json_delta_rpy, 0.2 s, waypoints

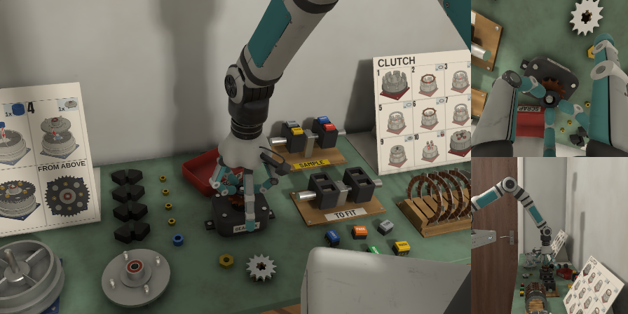R 507 317 93, 0 0 -100, 6 100 0, 30, tips 0 -24 132, 101 -33 139, 14 19 132, -13 18 132, -106 -35 136. Base. Camera -124 272 664, 79 8 -61, 13 -99 4

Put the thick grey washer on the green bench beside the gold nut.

{"arm": {"position": {"x": -14.7, "y": 7.9, "z": 19.8}, "rotation": {"roll": 0.0, "pitch": 0.1, "yaw": 5.0}, "grip": 0.10, "thumb": {"thumb_x": 0.0, "thumb_y": 4.0, "thumb_z": -2.1}, "index": {"index_x": -2.0, "index_y": 1.0, "index_z": 1.0}, "middle": {"middle_x": -2.0, "middle_y": -3.0, "middle_z": -2.0}, "ring": {"ring_x": 2.0, "ring_y": -3.0, "ring_z": -1.0}, "little": {"little_x": 3.0, "little_y": 1.0, "little_z": 2.0}}, "base": {"forward": -0.1, "left": -0.2, "turn_left": 0.0}}
